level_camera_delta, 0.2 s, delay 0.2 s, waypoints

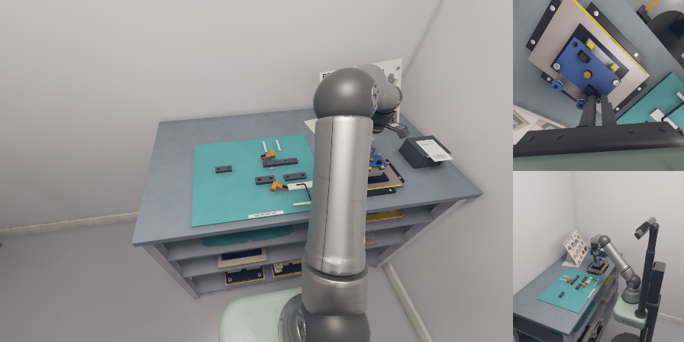R 374 557 570, 0 100 0, -57 0 -82, 9. Base. Head -9 49. Camera 661, 0 75 66, 100 0 0

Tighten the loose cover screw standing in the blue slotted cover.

R500500500500499500506 B500500500 E499500
